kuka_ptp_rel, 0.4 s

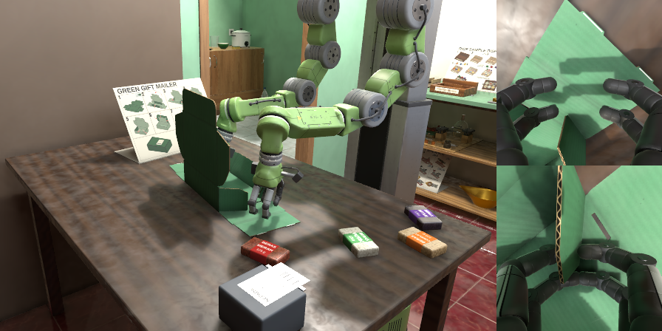R joints -12 -15 44 62 19 -82 157, 540 -119 9, 38 0 -93, -47 -86 -20, 0, tips 18 -9 131, 18 6 129, -18 4 129, -18 -5 129. L joints 3 -11 52 53 45 -116 -102, 489 190 31, 0 -11 -99, 75 65 -7, 49, tips 18 33 131, 18 -32 131, -18 -32 131, -18 33 131. Torso joints 706. Base. Camera 1002 1071 544, -43 -83 -35, -89 45 2

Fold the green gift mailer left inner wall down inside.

R: PTP_REL {A1 0.01, A2 -0.04, A3 0.05, A4 0.04, A5 0.03, A6 -0.06, A7 0.01}
L: PTP_REL {A1 7.59, A2 0.96, A3 1.92, A4 -5.49, A5 3.59, A6 2.28, A7 26.77}
L: GRIP(48.8)
